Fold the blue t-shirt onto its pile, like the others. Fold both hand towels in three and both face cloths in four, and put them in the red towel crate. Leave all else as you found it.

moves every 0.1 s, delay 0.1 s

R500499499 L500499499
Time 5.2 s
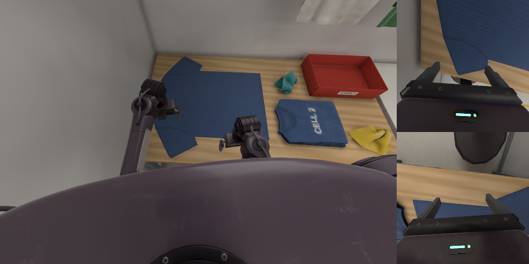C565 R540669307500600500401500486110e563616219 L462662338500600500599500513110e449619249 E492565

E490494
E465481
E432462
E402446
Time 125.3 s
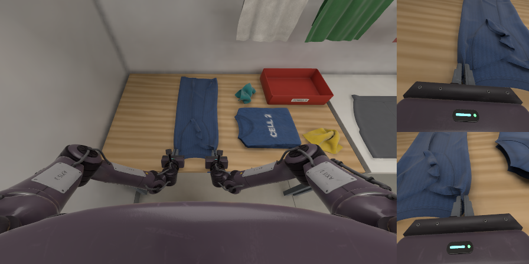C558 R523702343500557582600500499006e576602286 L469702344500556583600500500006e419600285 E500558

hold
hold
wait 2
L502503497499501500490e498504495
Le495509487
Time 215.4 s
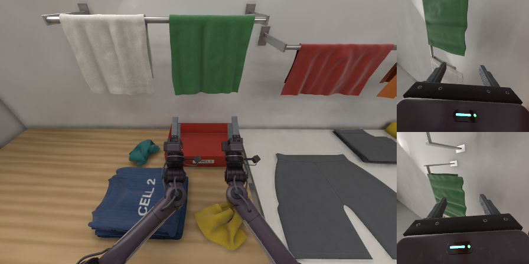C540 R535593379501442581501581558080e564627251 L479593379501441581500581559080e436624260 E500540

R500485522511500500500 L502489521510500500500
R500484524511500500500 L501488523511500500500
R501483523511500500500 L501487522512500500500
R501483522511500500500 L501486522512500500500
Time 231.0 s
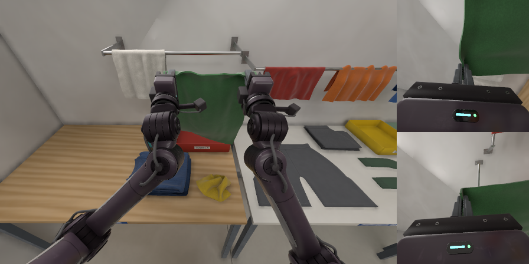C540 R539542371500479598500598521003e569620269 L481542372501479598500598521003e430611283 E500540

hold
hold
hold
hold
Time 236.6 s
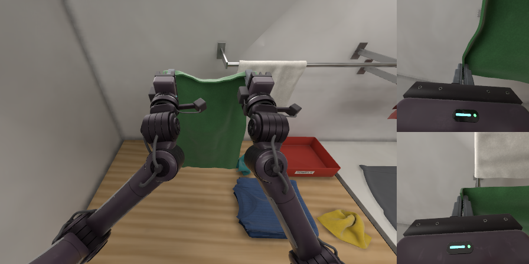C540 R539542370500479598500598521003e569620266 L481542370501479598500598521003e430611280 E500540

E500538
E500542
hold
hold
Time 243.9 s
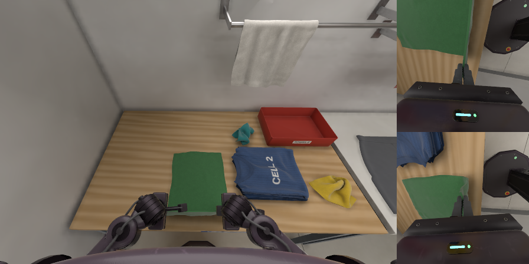C550 R527673289500598522499522402003e592614214 L466673290500598522499522402003e410613208 E500550

hold
hold
hold
hold
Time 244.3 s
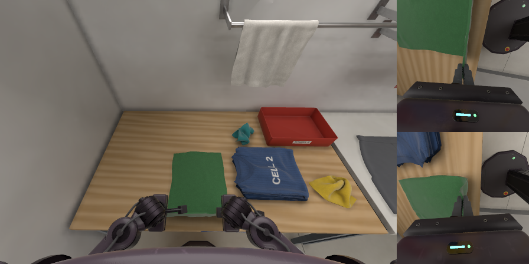C550 R527674288500598521499521402003e592614214 L466674289500598521498521402003e410612207 E500550

hold
R499500499 L501500501
hold
L501500500
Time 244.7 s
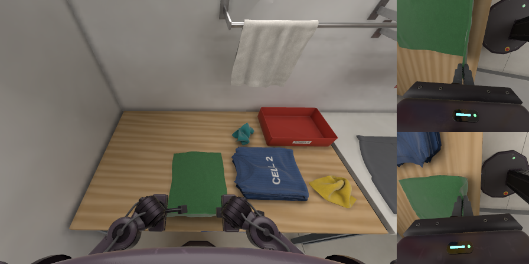C550 R527674288500598521499521402003e592614214 L467674289500598521498521402003e410613208 E500550

hold
hold
hold
hold
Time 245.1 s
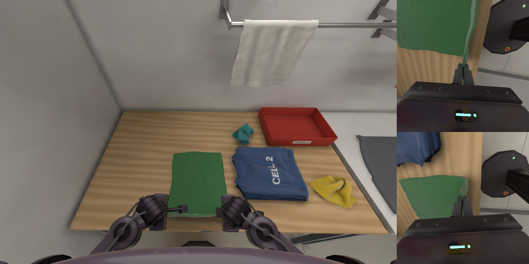C550 R527674288500598521499521402003e592614214 L467674290500598521498521402003e410613208 E500550

E500505
E500522
E500542
E500550
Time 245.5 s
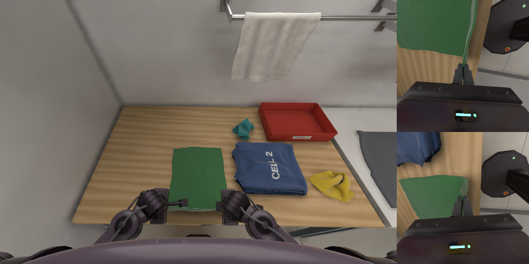C553 R527673289500598521499521402003e592613215 L467673290500598521498521402003e410612209 E500553

E500538
hold
hold
hold
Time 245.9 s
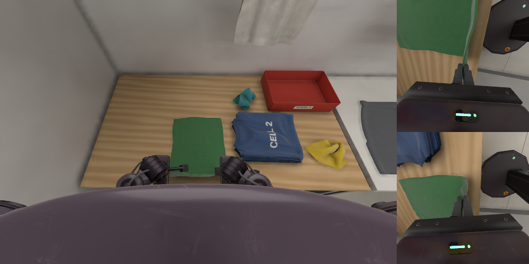C562 R527670292500598521499521402003e592610218 L467670293500598521499521402003e410609211 E500562

hold
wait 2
R500499503499500500500 L500500502499499500500
R501499507497501500500 L501500506497499500500
R503500511495501499500 L502500511495500500500
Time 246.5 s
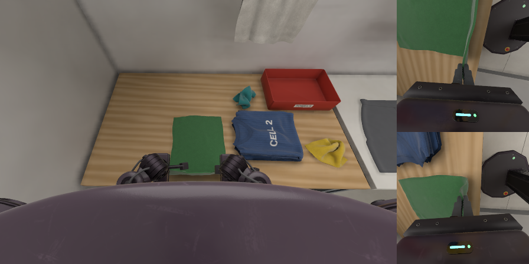C562 R527670293500598521499521402003e590611217 L467670294500598521499521402003e412610211 E500562

R504501516493500499500 L502501516493500501500
R505503523491500499500 L502502521491500501500
R505504525490500499500 L502504524490500500500
R505506525490500500500 L503506525490500500500e535513531
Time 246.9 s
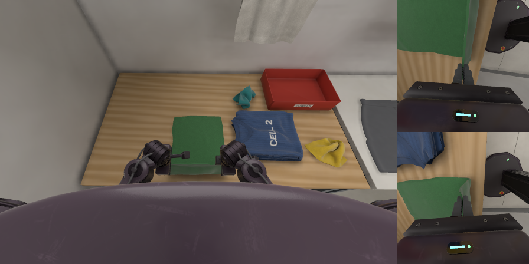C562 R528671300500599510499510401003e572618216 L467671301500599510499510401003e430617214 E500562

R505509523490500500500 L503508523489500500500
R504513521489500500500 L502513521489500500500
R504517520489500500500 L502517520490500501500
R503520520490500500500 L502520520490500501500
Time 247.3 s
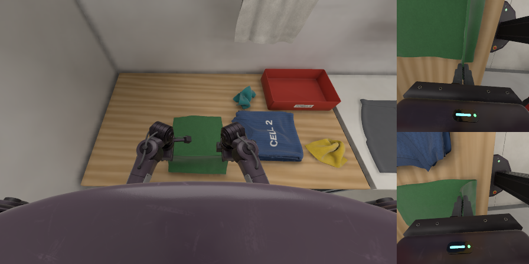C562 R530675310500600493499493400003e555622227 L469675311500600493499493400003e445622228 E500562

R503521520491500499500 L501522520490500500500
R502521520491500499500 L501521519491500500500
R502520520491501500500 L501520519491499500500
R501519520492501500500 L500519519492499500500
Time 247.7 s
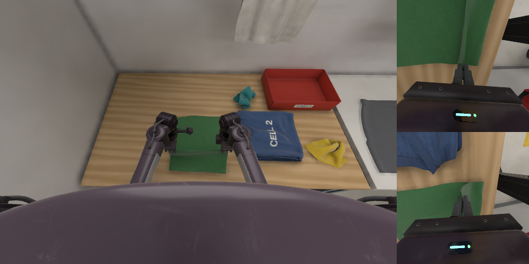C562 R531685320500598478499478402003e550622244 L470685320500598478499478402003e450622244 E500562

R501519520492500500500 L499518520492500500500
R501518520492500500500 L499518519493500501500
R501517520493500500500 L500518518493500501500
R501515518495500500500 L499516516494500500500
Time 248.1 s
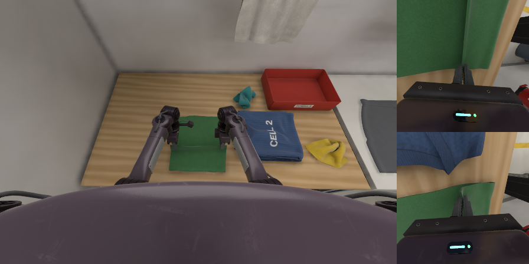C562 R532694329500594465498465406003e548617262 L470694329500594465500465406003e453618262 E500562

R501512514496500500500 L499512513495500500500
R501508509497500500500 L500508507497500500500
R501504504 L499504503
R501501500
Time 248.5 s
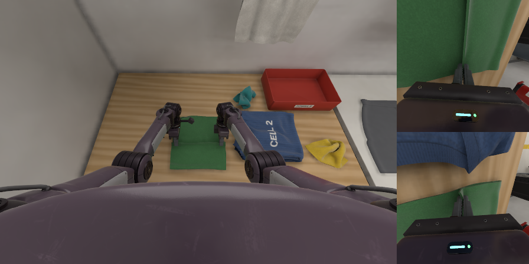C562 R532700335499591458499458409003e547609278 L470700335500591458500458409003e454609278 E500562

R501499498500500499500 L499499498
hold
hold
R501500499500500500517 L499500499499500500517
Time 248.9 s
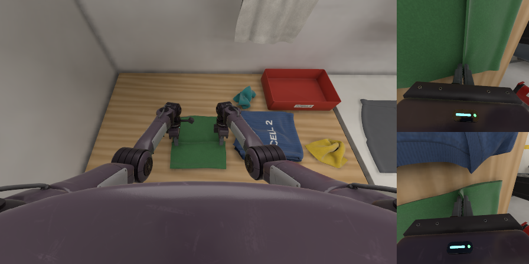C562 R532700336500591458498458409003e547607281 L470700336500591458500458409003e454608280 E500562

R501499498
hold
hold
hold
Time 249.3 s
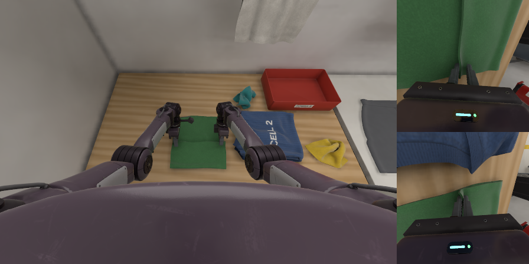C562 R532700336500591458498458409003e547607281 L470701336500590457500457410019e454607281 E500562

hold
hold
hold
R500499501501500500500 L500499500502501500500
R500499505503500500500 L500499504504501500500
